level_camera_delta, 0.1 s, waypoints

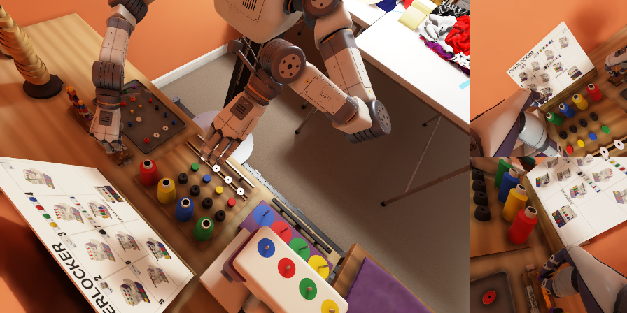R -227 724 419, 0 100 0, -4 0 -100, 5, tips 15 36 125, 24 56 126, 7 57 125, -10 42 58, -22 41 52. L 76 477 321, 0 100 0, 67 0 75, 96, tips 15 12 123, 21 -106 124, 4 -106 125, -13 -107 122, -28 -104 102. Base. Camera 1550, 19 85 50, 98 -22 0

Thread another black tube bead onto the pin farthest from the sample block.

R500499500500500500495t501504499i499496499m500498499r500500500l500500500 L500500500 B500500500
